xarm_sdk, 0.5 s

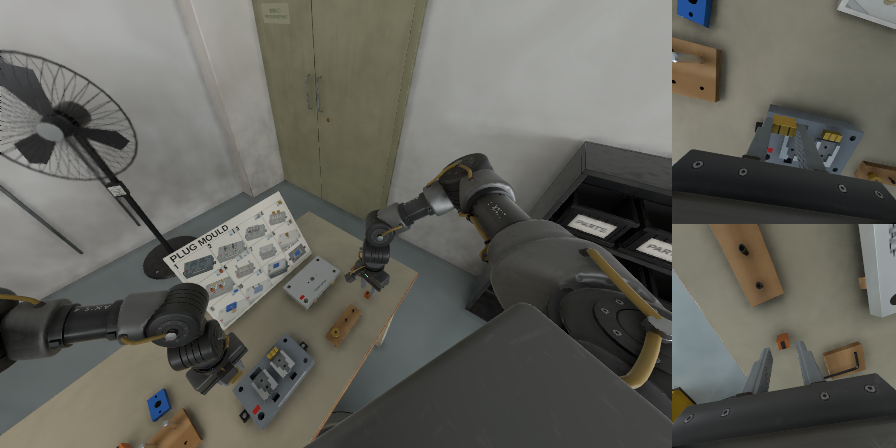R 442 -328 58, 0 0 -100, 97 26 0, 34. L 375 129 106, 0 0 -100, 42 -91 0, 31. Base. Camera 124 -38 770, 65 -33 -69, -45 -89 0
right.set_servo_cartesian([441.5, -327.5, 58.1, -179.9, 0.1, 105.0])
right.set_gripper_position(260)
left.set_servo_cartesian([375.1, 128.6, 106.1, -179.9, 0.1, 24.9])
left.set_gripper_position(241)
base.move(0.0, 0.0, 0.0)

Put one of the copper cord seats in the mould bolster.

right.set_servo_cartesian([441.5, -327.1, 58.5, -179.9, 0.1, 105.0])
left.set_servo_cartesian([369.6, 87.1, 80.1, -179.9, 0.0, 24.3])
left.set_gripper_position(0)
